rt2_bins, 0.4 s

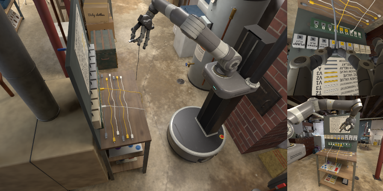R 580 -371 1205, 66 25 -70, -29 95 6, 8, tips 0 -18 175, 30 95 176, 0 14 178, -30 94 176. Base. Camera 893 679 1919, -23 -59 -77, -95 32 3

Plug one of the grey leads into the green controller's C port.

0 155 122 57 128 128 107 255 128 128 128 128 128 128 128 127 128 128 128 128 128 128 128
